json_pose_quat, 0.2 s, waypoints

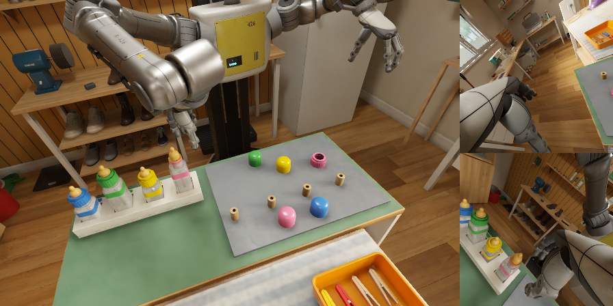R 544 -379 1062, 0 0 -100, -99 -15 0, 60, tips 12 13 134, 26 89 136, 7 89 135, -11 44 71. L 530 242 1096, 0 0 -100, -96 -29 0, 104, tips 9 10 133, 25 -112 135, 7 -113 135, -11 -113 131. Base. Camera 1024 -445 1413, -70 26 -66, 42 90 -9
{"right": {"position": [0.544, -0.379, 1.062], "rotation": [0.001, 0.760, -0.650, -0.001], "gripper": 0.060, "thumb": [0.012, 0.013, 0.134], "index": [0.026, 0.089, 0.136], "middle": [0.007, 0.089, 0.135], "ring": [-0.011, 0.044, 0.071]}, "left": {"position": [0.530, 0.242, 1.096], "rotation": [0.002, -0.803, 0.596, 0.001], "gripper": 0.104, "thumb": [0.009, 0.010, 0.133], "index": [0.025, -0.112, 0.135], "middle": [0.007, -0.113, 0.135], "ring": [-0.011, -0.113, 0.131]}, "base": [0.000, 0.000, 0.000]}

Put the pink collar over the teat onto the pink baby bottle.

{"right": {"position": [0.554, -0.333, 1.054], "rotation": [0.002, 0.861, -0.508, -0.001], "middle": [0.007, 0.090, 0.135]}, "left": {"rotation": [0.001, -0.803, 0.596, 0.000]}}
